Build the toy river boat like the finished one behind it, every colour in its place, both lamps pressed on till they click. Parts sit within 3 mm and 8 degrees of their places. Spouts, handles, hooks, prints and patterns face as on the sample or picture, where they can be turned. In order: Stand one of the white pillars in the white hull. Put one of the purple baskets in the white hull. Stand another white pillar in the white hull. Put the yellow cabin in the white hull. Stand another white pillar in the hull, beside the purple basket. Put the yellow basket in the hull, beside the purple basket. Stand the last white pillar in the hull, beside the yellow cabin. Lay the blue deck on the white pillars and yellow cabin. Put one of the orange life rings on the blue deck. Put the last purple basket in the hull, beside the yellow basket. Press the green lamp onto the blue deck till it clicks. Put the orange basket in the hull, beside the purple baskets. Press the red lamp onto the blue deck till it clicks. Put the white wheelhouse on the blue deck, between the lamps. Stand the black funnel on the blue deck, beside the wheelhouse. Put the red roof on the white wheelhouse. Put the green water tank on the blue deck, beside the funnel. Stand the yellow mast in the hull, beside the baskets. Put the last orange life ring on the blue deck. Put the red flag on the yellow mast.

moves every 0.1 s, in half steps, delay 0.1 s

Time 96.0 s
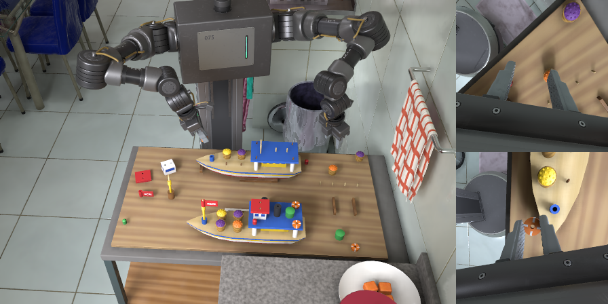C544 R479796577538592508523499403023e395711564 L596800575514597521558509419048e616703604

R618470493500496500500 L604538518505466482500
R618472493500496498500 L587542516505470484500
R620474493500496498500 L571542513503474486500
R616478495e612484502 L545540511503482488500
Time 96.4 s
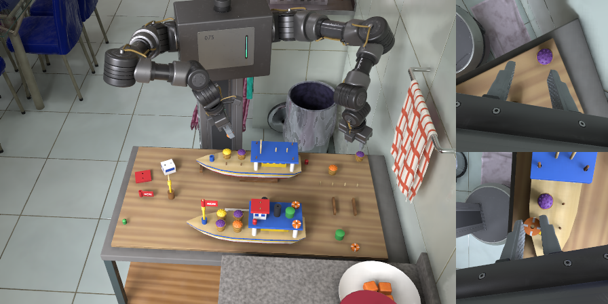C544 R503790576538592509525499403023e419707560 L617807578519594529577504436048e622710606

R618480495498496498500 L525532506501488492500
R618484495 L510520501500494494500
R620492495500496500500
R620500495500496500500
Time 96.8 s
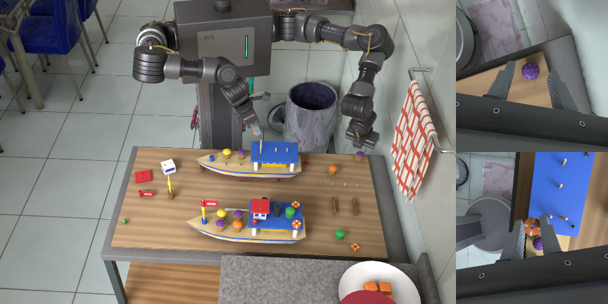C544 R527786575538592509528499404023e441705561 L623814580522592532583500444048e622715605

R616510493498496498500e608512528
R600524495
R578536494498498498500
R548544496
